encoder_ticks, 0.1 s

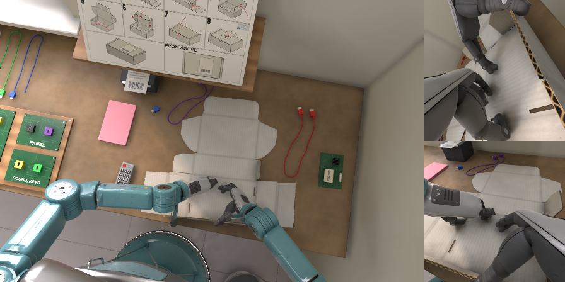R joints 14 69 -35 124 64 -46 60, 360 -220 42, -31 59 -75, 92 -2 -40, 96, tips 15 -17 120, 21 111 122, 8 105 123. L joints 57 1 -86 88 21 -60 26, 420 -141 -1, 18 8 -98, -47 88 -2, 27, tips 16 -18 106, 16 -75 107, 6 -44 74. Torso joints 254. Base. Camera 292 -204 1286, 22 3 -98, 14 -99 0
2204,2836,1653,3454,2780,1525,2732,96,15,-17,120,21,111,122,8,105,123,2700,2062,1066,3045,2290,1367,2346,27,16,-18,106,16,-75,107,6,-44,74,254,0,0,2048

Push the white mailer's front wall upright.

2207,2821,1641,3435,2789,1517,2715,96,15,-17,120,21,107,123,4,111,123,2696,2058,1060,3029,2292,1372,2343,32,18,-16,107,15,-81,110,6,-44,74,253,0,0,2048
